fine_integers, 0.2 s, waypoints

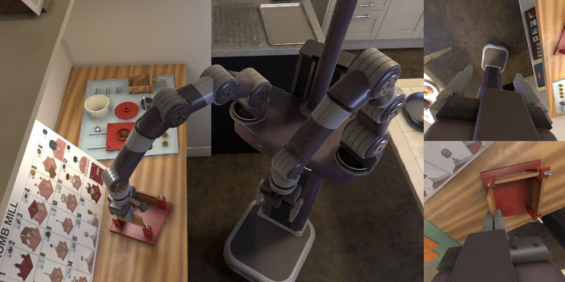R 530 -381 140, 0 0 -100, -97 -23 -1, 7. L 346 56 337, 0 0 -100, 0 -100 0, 94. Base. Camera 883 174 1292, -53 -33 -78, -53 85 0
52952,-38131,13963,-24562,19492,-13,675,34580,5592,33688,31414,-7,-11,9400,0,0,0

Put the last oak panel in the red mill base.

52974,-38117,13215,-24562,19489,-32,0,34625,5582,33673,31411,-6,-26,9400,13,10,-3
